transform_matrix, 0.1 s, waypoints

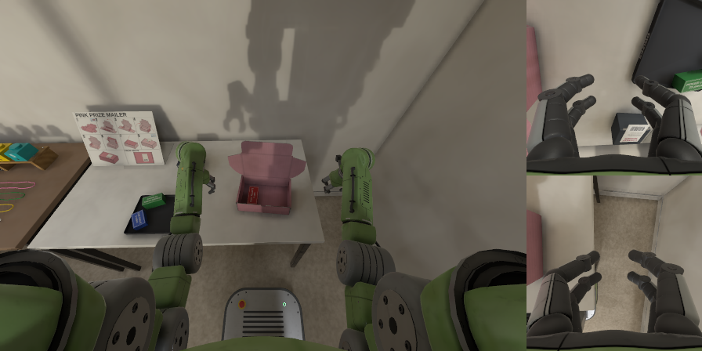R 552 -319 140, 26 -8 -96, 8 -99 10, 40, tips 18 -28 146, 18 28 147, -18 28 147, -18 -28 146. L 546 280 127, 9 16 -98, -21 97 14, 57, tips 18 37 147, 18 -37 146, -18 -37 147, -18 36 147. Base. Head 0 52. Camera 108 0 792, 61 0 -79, 0 -100 0
right matrix: 0.963 0.084 0.257 0.552 0.107 -0.991 -0.077 -0.319 0.248 0.101 -0.963 0.140; gripper: 0.040; thumb: 0.018 -0.028 0.146; index: 0.018 0.028 0.147; middle: -0.018 0.028 0.147; ring: -0.018 -0.028 0.146
left matrix: -0.974 -0.210 0.086 0.546 -0.195 0.968 0.157 0.280 -0.116 0.136 -0.984 0.127; gripper: 0.057; thumb: 0.018 0.037 0.147; index: 0.018 -0.037 0.146; middle: -0.018 -0.037 0.147; ring: -0.018 0.036 0.147
base: 0.000 0.000 0.000
head: 0.000 0.908

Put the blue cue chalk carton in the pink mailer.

right matrix: 0.963 0.084 0.256 0.552 0.107 -0.991 -0.078 -0.319 0.248 0.103 -0.963 0.139; gripper: 0.041; thumb: 0.019 -0.028 0.146
left matrix: -0.948 -0.310 0.074 0.530 -0.298 0.944 0.143 0.340 -0.114 0.114 -0.987 0.122; thumb: 0.018 0.036 0.147; index: 0.018 -0.037 0.147; middle: -0.018 -0.036 0.147; ring: -0.018 0.037 0.147
